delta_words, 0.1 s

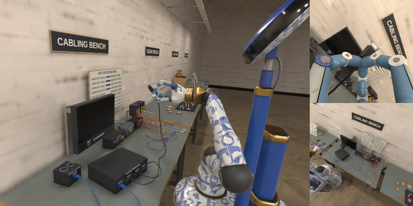R 1 163 846, -95 4 31, 25 -50 83, 0, tips 0 -8 133, 5 4 131, -7 7 134. Base. Camera 702, 1 24 97, 100 -6 0

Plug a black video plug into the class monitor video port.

R right 0 tipaway 0 open 25t500523478i476485472m527482465 B492496500
